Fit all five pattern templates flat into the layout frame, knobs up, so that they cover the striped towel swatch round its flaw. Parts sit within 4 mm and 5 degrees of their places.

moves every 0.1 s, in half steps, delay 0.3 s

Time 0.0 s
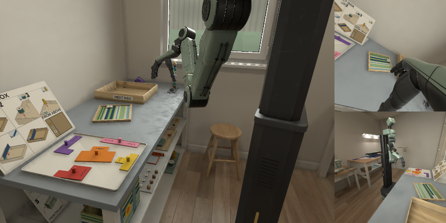C522 R497568546500600500412500548115t519487648i527625649m505626650r484626645e536573478

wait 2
Ri501500500m501500500r500488501
Ri502500500m502500500r500451492
Ri503500500m502500500r502430465
Rm502500500r503441438
Rr503473446
Rr501495471
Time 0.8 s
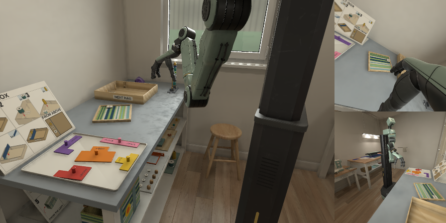C522 R497568546500600500412500548115t519487648i529625649m507626650r483591643e536573478

Rr500500491
hold
Rr500500499 B500500498
B500500494
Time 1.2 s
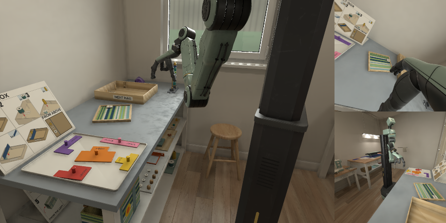C522 R497568546500600500412500548115t519487647i530625649m508626650r486548581e536573478

B500500488
B500500481
B500500475
R502500500 B500500470
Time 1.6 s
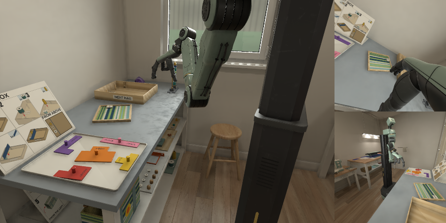C522 R499568547500600500413500549115t519487647i530625649m508626650r487548580e536573478

B500500465
B500500460
R502500500 B500500455
B500500450
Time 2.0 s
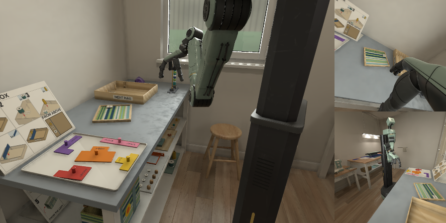C522 R508568551500600500416500554115t519487647i530625649m508626650r487548580e541573480

B500500446
B500500443
B500500439
B500500436
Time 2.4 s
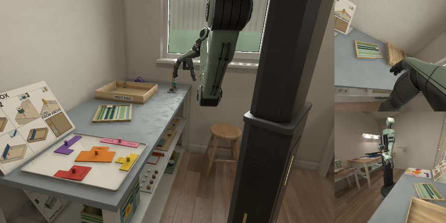C522 R531568558500600500426500567115t519487647i530625649m508626650r487548580e550573482

B500500435
B500500433
B500500432
B500500431
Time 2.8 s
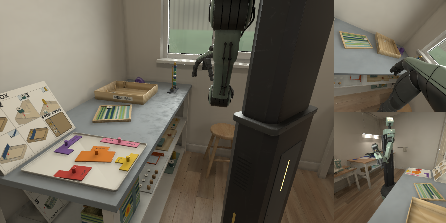C522 R555568561500600500438500578115t519487647i530625649m508626650r487548580e564573483

B500500432
B500500432
B500500433
B500500434
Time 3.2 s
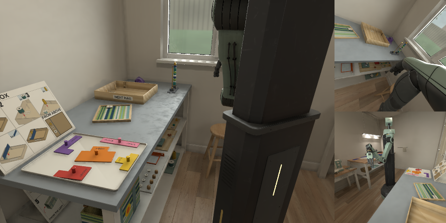C522 R590568558500600500458500591115t519487647i530625649m508626650r487548580e578573481

B500500437
B500500439
B500500442
B500500446
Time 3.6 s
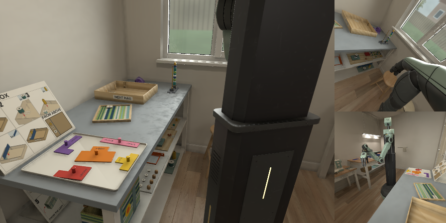C522 R619568550500600500477500597115t519487647i530625649m508626650r487548580e592573476

B500500450
B500500455
B500500460
B500500465
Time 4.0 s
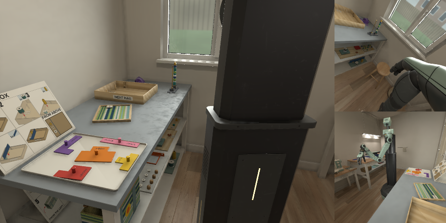C522 R642568538500600500494500600115t519487647i530625649m508626650r487548580e603573470

B500500469
B500500475
R498500502 B500500481
B500500487
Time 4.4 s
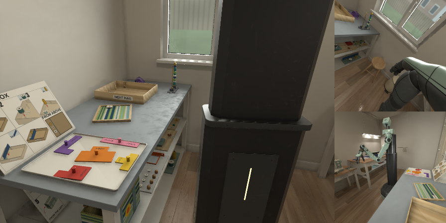C522 R656568527500600500506500600115t519487647i530625649m508626650r487548580e610573464

B500500493
B502500499
B510500501
B520500501
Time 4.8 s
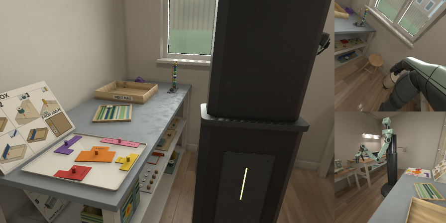C522 R662568522500600500511500599115t519487647i530625649m508626650r487548580e613573461

B530500500
B539500500
B547500500
B553500500
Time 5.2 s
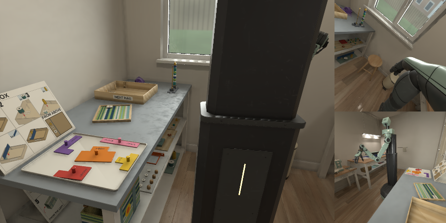C522 R663568526500600500511499599115t519487647i530625649m508626650r487548580e614573465

B556500500
B558500500
R500500502 B558500500
B555500499
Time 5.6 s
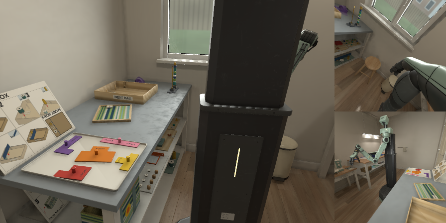C522 R665568549500600500511500599115t519487647i530625649m508626650r487548580e616573485

B550500499
B545500500
B537500500
B527500500
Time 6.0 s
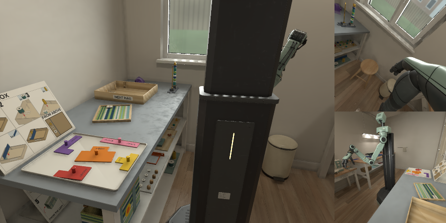C522 R668569575500600500512500599115t519487647i530625649m508626650r487548580e619573510

B517500500
hold
B501500503
B500500507
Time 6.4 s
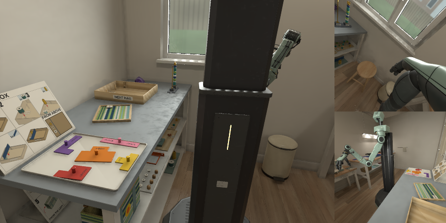C522 R670569589500600500512500599115t519487647i530625649m508626650r487548580e621573527

B500500513
B500500519
B500500524
R498498500 B500500528
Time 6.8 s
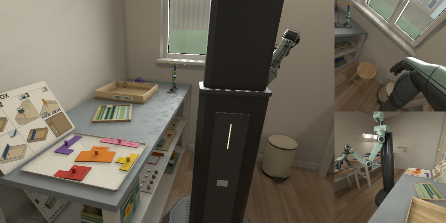C522 R669568591500600500510500599115t519487647i530625649m508626650r487548580e621573529

B500500533
R498500500 B500500538
B500500543
B500500547
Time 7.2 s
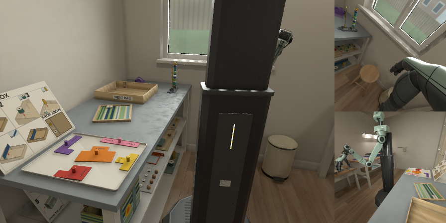C522 R661568597500600500504500600115t519487647i530625649m508626650r487548580e617573532

B500500550
B500500553
B500500557
R498500502 B500500560
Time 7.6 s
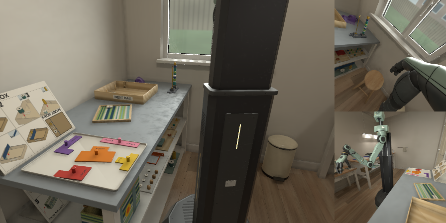C522 R643569610500600500489500599115t519487647i530625649m508626650r487548580e610573538

B500500563
B500500565
B500500567
B500500568
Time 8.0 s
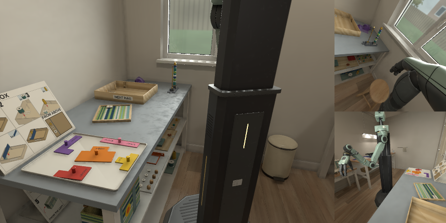C522 R618568621500600500471500596115t519487647i530625649m508626650r487548580e599573544

B500500569
B500500569
B500500569
B500500569
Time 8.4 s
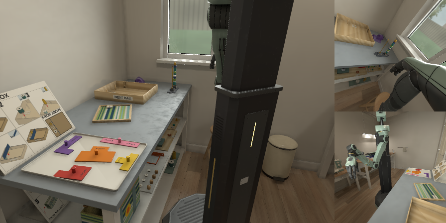C522 R592568627500600500455500589115t519487647i530625649m508626650r487548580e585573549

B500500569
B500500568
B500500566
B500500564
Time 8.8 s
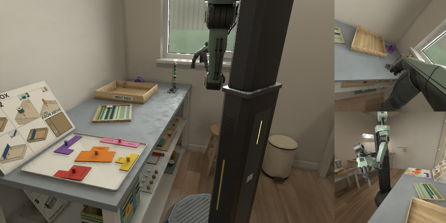C522 R560568628500600500437500577115t519487647i530625649m508626650r487548580e570573550

B500500563
B500500560
B500500557
B500500553
